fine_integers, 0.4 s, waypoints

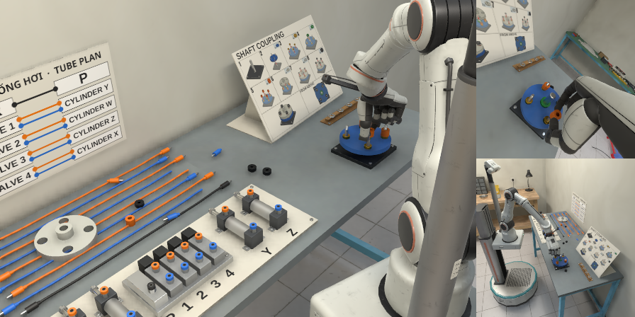R 552 -301 89, 0 0 -100, 44 -90 0, 8, tips 25 44 154, 25 84 157, 9 64 89, -14 61 79, -31 60 72. Base. Camera -376 625 880, 73 -39 -56, -50 -87 -4
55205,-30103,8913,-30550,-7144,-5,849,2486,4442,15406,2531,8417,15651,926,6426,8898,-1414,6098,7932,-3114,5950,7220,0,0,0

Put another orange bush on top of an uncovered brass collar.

55172,-30058,7836,-30555,-7161,-4,0,2550,5095,15194,2661,7760,15377,929,6393,8935,-1458,6071,7939,-3053,5947,7221,-8,-5,1
